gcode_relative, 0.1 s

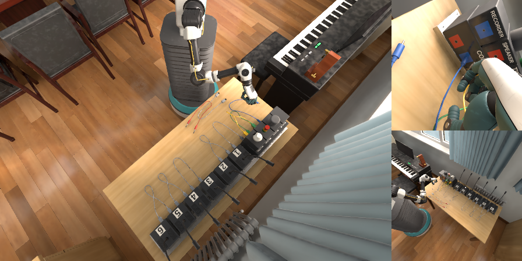R 428 -463 90, -19 -29 -94, 84 -54 0, 13, tips 18 27 106, 17 67 108, 6 43 75, -10 40 66, -21 39 60. Base. Camera 174 -1112 1199, -5 34 -94, 99 13 0

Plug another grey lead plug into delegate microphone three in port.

G91 G1 X-0.5 Y-0.7 Z-0.1 A0.0 B0.0 C0.0 S13.5
M100 (base) -9.6 -8.9 -1.7
